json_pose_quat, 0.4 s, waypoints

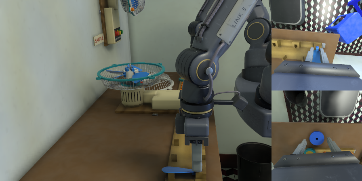R 319 -274 38, 0 0 -100, -10 99 0, 73. L 317 458 48, 0 0 -100, 0 100 0, 22. Base. Camera 311 1009 407, 23 -92 -31, -97 -21 -8
{"right": {"position": [0.319, -0.274, 0.038], "rotation": [0.002, -0.051, 0.999, -0.001], "gripper": 0.073}, "left": {"position": [0.317, 0.458, 0.048], "rotation": [0.001, 0.001, 1.000, -0.001], "gripper": 0.022}, "base": [0.000, 0.000, 0.000]}

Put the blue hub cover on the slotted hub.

{"right": {"rotation": [0.002, -0.051, 0.999, 0.000]}, "left": {"rotation": [0.000, 0.001, 1.000, -0.001], "gripper": 0.007}}
